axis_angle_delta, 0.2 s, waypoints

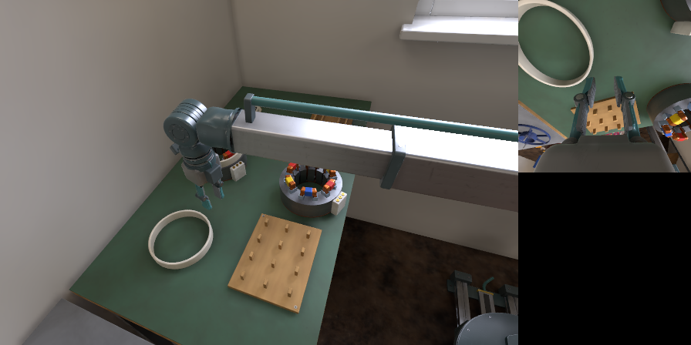R 987 83 94, 0 0 -100, -30 -95 0, 30. Base. Camera 664 434 620, 33 -63 -70, -92 -38 -9

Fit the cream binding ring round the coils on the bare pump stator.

position: 3.2 1.7 -3.8; rotation: 0.00 0.00 -1.00 4.5
base: 0.0 0.0 0.0
